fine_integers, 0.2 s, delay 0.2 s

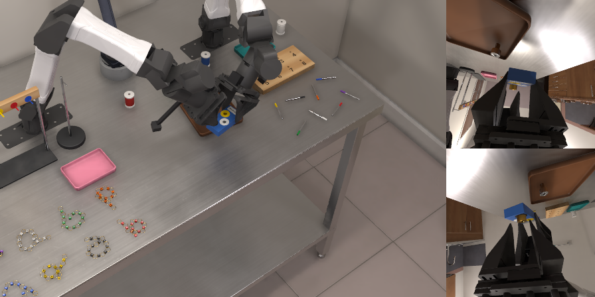R 387 39 955, 13 71 -69, -98 20 1, 34. L 386 114 926, 9 -66 -75, 99 13 0, 45. Camera 1372 -765 2327, -49 43 -76, 61 79 5
38687,3928,95486,-15425,18892,6738,3368,38638,11362,92559,16589,19002,-6363,4455

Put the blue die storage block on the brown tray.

38752,-3,98042,-14050,21075,5088,3368,36577,12162,91871,17244,18579,-6528,3455
